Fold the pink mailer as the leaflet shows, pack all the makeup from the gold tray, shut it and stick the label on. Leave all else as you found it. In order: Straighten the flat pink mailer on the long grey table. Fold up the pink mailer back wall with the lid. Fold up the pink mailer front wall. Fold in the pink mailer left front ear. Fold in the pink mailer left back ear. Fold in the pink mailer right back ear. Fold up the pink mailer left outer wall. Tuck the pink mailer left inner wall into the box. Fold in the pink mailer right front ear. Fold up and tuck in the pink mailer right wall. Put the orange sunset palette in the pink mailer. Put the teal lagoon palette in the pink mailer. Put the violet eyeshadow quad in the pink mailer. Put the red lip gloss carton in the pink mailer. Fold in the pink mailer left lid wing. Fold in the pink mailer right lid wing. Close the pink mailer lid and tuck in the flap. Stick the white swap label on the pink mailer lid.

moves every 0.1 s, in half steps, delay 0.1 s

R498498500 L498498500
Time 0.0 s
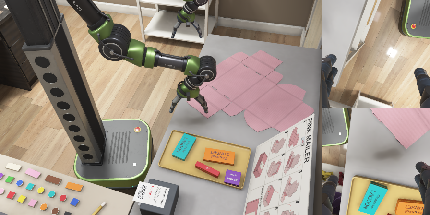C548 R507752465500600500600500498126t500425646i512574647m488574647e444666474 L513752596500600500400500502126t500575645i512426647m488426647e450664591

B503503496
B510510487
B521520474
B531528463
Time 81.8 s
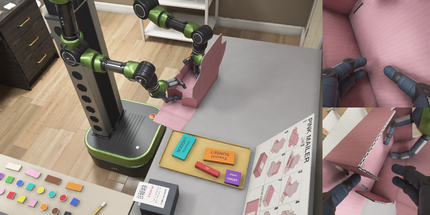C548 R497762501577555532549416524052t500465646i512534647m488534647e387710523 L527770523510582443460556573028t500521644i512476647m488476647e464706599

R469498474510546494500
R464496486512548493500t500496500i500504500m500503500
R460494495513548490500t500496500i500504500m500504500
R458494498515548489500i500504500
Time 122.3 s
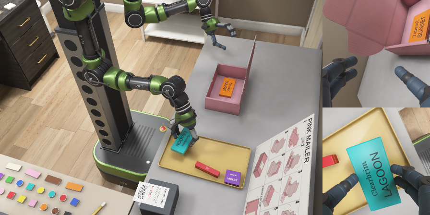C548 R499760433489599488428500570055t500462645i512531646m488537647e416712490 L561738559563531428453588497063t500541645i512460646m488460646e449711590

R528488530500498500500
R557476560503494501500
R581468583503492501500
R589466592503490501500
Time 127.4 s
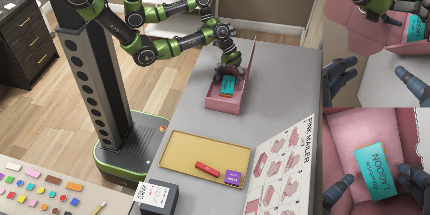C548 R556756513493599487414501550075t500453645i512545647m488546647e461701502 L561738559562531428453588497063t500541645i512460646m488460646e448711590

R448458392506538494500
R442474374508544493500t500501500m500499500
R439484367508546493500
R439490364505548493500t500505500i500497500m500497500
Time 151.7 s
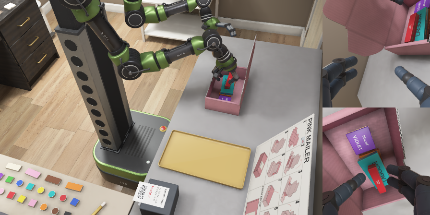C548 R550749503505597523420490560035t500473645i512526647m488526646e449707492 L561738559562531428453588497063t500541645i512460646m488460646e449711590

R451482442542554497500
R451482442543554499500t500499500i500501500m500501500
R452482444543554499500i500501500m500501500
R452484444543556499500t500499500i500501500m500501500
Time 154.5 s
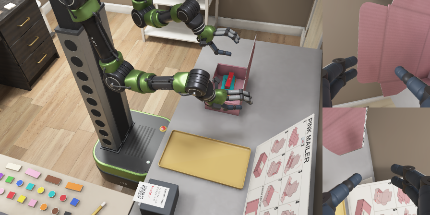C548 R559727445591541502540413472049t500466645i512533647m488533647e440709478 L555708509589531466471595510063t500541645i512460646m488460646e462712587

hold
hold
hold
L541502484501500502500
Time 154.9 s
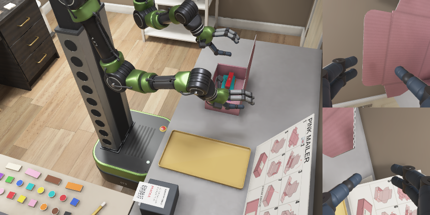C548 R560726445591541501539413469049t500466645i512533647m488533647e441709478 L555707508589530467472595511063t500541645i512460646m488460646e463712585

L583504467
L606508461500500504500
L601516463500500504500
L570526477
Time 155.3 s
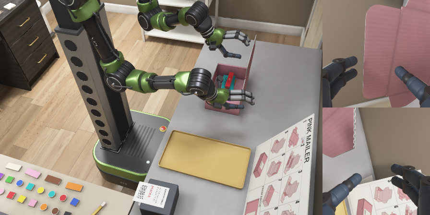C548 R560726445591541501539413469049t500466645i512533647m488533647e441709477 L569708502589532467470595511063t500541645i512460646m488460646e472710577

L534536490499500498500
L503532501495500487500
L488522507489500472500
L482512508486500462500
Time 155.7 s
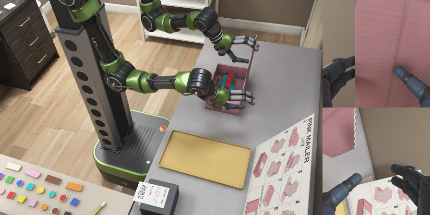C548 R560726445591541501539413469049t500466645i512533647m488533647e441709478 L573713501590529467473596510063t500541645i512460646m488460646e473710576

L480508509484500456500
L480510509483500454500
L482512508482500453500
L482514508482500453500m500502500
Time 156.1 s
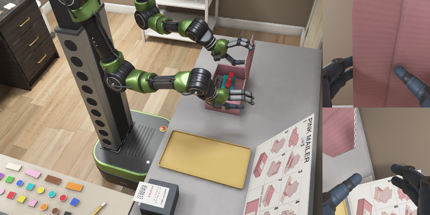C548 R560726445591540501539413469049t500466645i512533647m488533647e441709478 L571714502594505466495600502064t500540645i512459646m488459646e465711584

L482514508482500453500i500502500
L482518508482502453500
L481522506482502453500t500502500i500503500m500503500
L481530506484502456500t500502501m500504500
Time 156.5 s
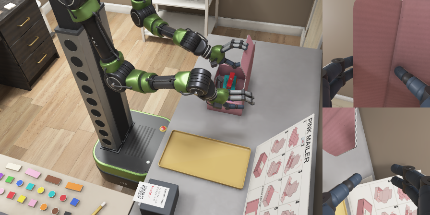C548 R560726445591540501539413469049t500466645i512533647m488533647e441709477 L568715503592478467520598493064t500539645i512459647m488459647e460712590

L478540506486502462500i500504500
L474556508t500504501
L474570508498502492500i500506500m500506500
L477576508503502510500t500495500i500505500m500505500
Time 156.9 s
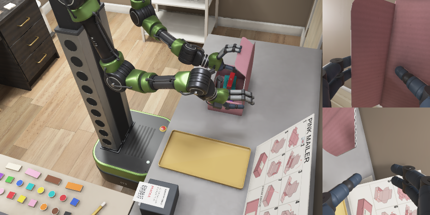C548 R560726445591540501539413470049t500466645i512533647m488533647e441709478 L565721504586460469538591486068t500542646i512456647m488456647e459712591

L482572505508500523500t500484497i500512499m500512499
L487564505513500534500t500473493i500519497m500519497
L490556503514500538500t500504500i500503500m500503500
L492540502512500530500i500498500
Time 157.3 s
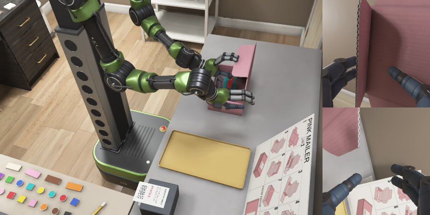C548 R560726445591541501539413470049t500466645i512533647m488533647e441709477 L562732505590472467527596490041t500524642i512465646m488465646e458712593

L494516501i500493501m500494501
L493464504505500509500i500497500m500498500
L488414507503500505500
L470386517503500510500i500501500
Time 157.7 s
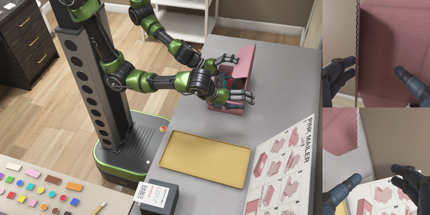C548 R560726445591541501539413469049t500466645i512533647m488533647e441709477 L561731505592483466516599494065t500540646i512458647m488458647e456712595

L451386532503502514500t500499500i500501500m500500499
L448422566505512520500t500493499i500505499m500505499
L456458596503524526500t500485498i500510499m500510499
L470490618502532529500t500477495i500518498m500518498
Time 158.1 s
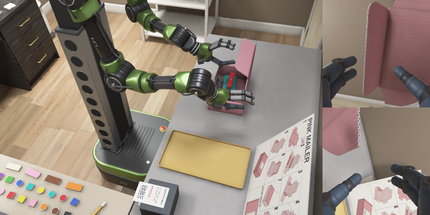C548 R560726445591540501539413469049t500466645i512533647m488533647e441709478 L555718511592492462507600496060t500537645i512460646m488460646e452711601

L486504625501534530500t500501500i500502500m500501500
L504514624499530531500t500509502i500497501m500497501
L522520621500526532500t500512502i500495501m500495501
L538526616501522534500t500505501m500498501
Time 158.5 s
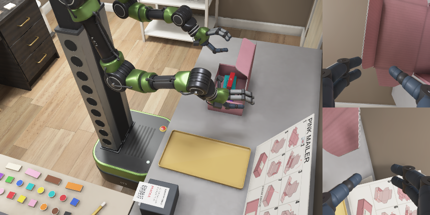C548 R560726446591540501539413470049t500466645i512533647m488533647e441709478 L553720531585509447489599498050t500533645i512466646m488466646e437708607

L551528614501520534500i500501500m500501500
L564528604501516534500
L576524590500514532500
L592516565502508529500t500495500i500503500m500503500
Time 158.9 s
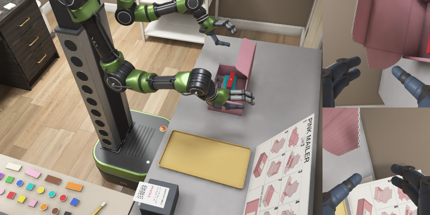C548 R560726445591541501539413469049t500466645i512533647m488533647e441709477 L562725548575524439470595500052t500535645i512466647m488466646e439710595

L607508538502504524500t500499500i500501500m500500501
L621502510505500520500m500501500
L630496493503496517500
L634492481504496516500
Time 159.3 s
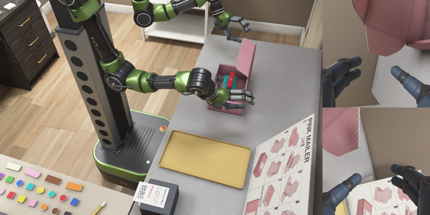C548 R560726446591541501539413470049t500466645i512533647m488533647e441709477 L579727554570534437457590502049t500534645i512467647m488467647e460712591

L631490479503494514500
L594492484m500499500
hold
L517496497
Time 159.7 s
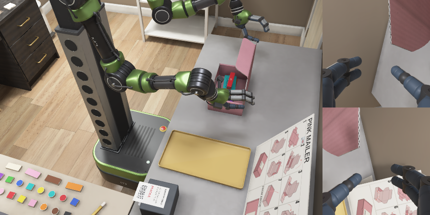C548 R560726445591541501539413470049t500466645i512533647m488533647e441709478 L598726551568540439451587503050t500534645i512467647m488467646e483709590

hold
hold
hold
R521500513 L503500480500498500500
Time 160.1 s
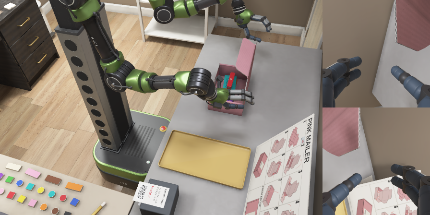C548 R560726446591541501539413470049t500466645i512533647m488533647e441709478 L599726551569541440451587503050t500534645i512467647m488467646e486708590

R541498527500498500500 L504500459
R551498545500496500500 L500500443500498500500
R543498552500498500500t500497500i500502500m500502500 L490498441500496500500t500502500i500498500m500498500
R512496550502504503500 L473496460502492503500
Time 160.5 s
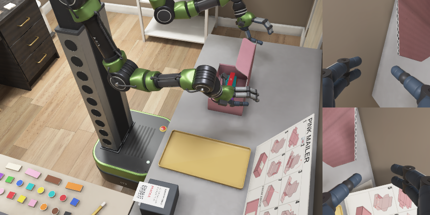C548 R566726450591541502539413470049t500466645i512533647m488533647e444708477 L600726545569541440451587502050t500534645i512467647m488467646e486708588

R482494542503510505500t500496500i500504500m500504500 L458494482501488506500t500504500i500496500m500496500
R460494534502514508500 L446494498502486508500
R452494537502514508500t500496500i500504500m500504500 L442494503502486508500t500504500i500496500m500496500
R456494543501512506500t500494500i500504500m500504500 L439494493503488505500t500506500i500496500m500496500
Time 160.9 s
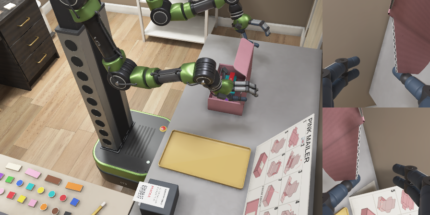C548 R564726456590544497541415468055t500464645i512536647m488536647e443709480 L594726543572544446448585501056t500537645i512464647m488464646e482709587

R462496547501510506500t500494501i500504500m500504500 L442496487503490505500t500506500i500496500
R470496552497508506500t500492500i500505500m500505500 L443496480505492502500t500508500i500495500m500496500
R474496556491506505500t500493500 L445496471509496500500t500507500m500496500
R482496561485502506500t500492500i500505500m500505500 L447496463518498495500t500508500i500495500m500495500
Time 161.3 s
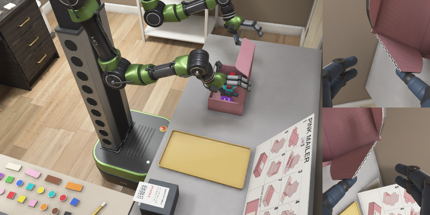C548 R558725463588547492542416466067t500457645i512541647m488541647e437710483 L585725541573547451446584500067t500543645i512459647m488460646e475711588

R488498564477498508500t500493500i500504500m500504500 L450496457523502492500t500507500i500496500m500496500
R499498563469492511500 L458498450532508487500
R504502560461488513500t500501500i500499500m500499500 L465502451538512486500t500498500i500501500m500500501
R504506553462486514500t500504500i500497500m500497500 L471506457539514487500t500492500i500506500m500506500
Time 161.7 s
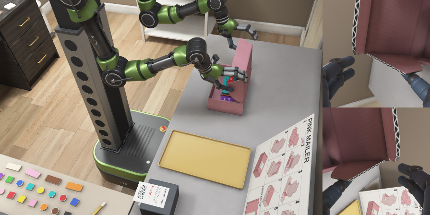C548 R557725474585550486548414482077t500451645i512544647m488544647e436710487 L577725533575550457452586516077t500550645i512456647m488456647e469711587

R500510541467488514500t500507500i500494500m500494500 L473510469536512491500t500482499i500513499m500513499
R492516530477490513500t500508500i500494500m500493500 L474516483526510497500t500473496i500521497m500521497
R482522522490492510500i500495500 L474520494514508501500t500471494i500523496m500523496
R475526517500490504500t500507499i500493499m500494499 L469528502502510503500t500480495i500520497m500515497
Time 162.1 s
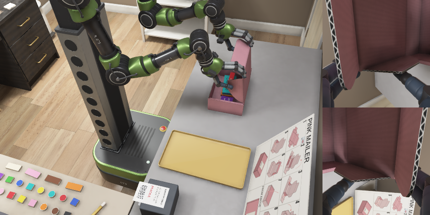C548 R556727479583554484554416497066t500457645i512541647m488539647e438710488 L575727529575553461457584531049t500531644i512463646m488468645e469711585

R471530510506486499500t500508499i500492499m500494499 L466536505496514505500t500493498i500513498m500508498
R468532509511480491500t500509499i500493499m500494499 L466536510488520502500t500503501i500505499m500499500
R465534508516474488500t500506500m500496500 L464540513480526502500t500510504i500499501m500493502
R465534508519468489500t500508500i500494500m500495500 L467540514480534505500t500514505i500495502m500490503
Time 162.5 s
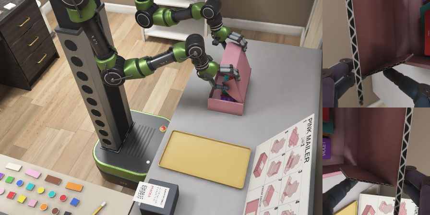C548 R552732481584554492554416499053t500463645i512533646m488532646e433711488 L570732530570554454458584533030t500521641i512472645m488477644e465712588

R469534506520462495500 L472540516480540509500i500497502m500493503
R474534503521456500500t500507499i500493500m500495500 L478538515484544512500t500508502m500496501
R480536502520452503500t500506499i500492499m500495500 L484536512485546513500t500504501i500502500
R483538503515450503500t500506499i500492499m500495500 L486536508490548510500
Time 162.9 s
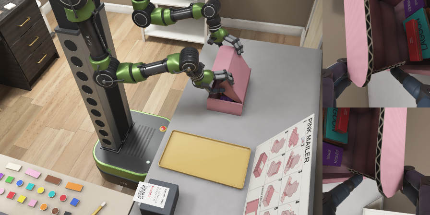C548 R548738482585551516551414501043t500469645i512532646m488528646e426712487 L565738532556551434461586533049t500533646i512467647m488469647e461712591

R484540504508450502500t500504500 L485538506495550507500t500499500m500501500
R485540506501450502500t500502500 L484538504499552503500t500492498i500505498m500505499
R486538508498452501500t500500501i500495500m500500501 L486536503503550501500t500487497i500509498m500509499
R490528506498464501500t500499500i500496500m500501500 L489526501503536501500t500486496i500510498m500510498
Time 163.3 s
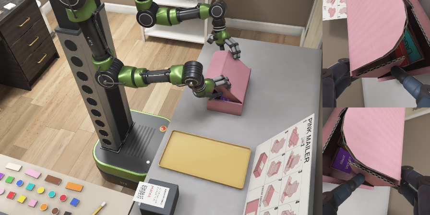C548 R545744483576551541551415511037t500472645i512529646m488524646e429711486 L562745532533551420468585541045t500532645i512469646m488471646e465712590

Rt500498500i500498500m500502500 Lt500493498i500506499m500505499
Rm500502500 L496506500t500496500i500506500m500503500
Rt500499500 Lt500500501i500504500m500500501
Lt500501501i500503500m500499501
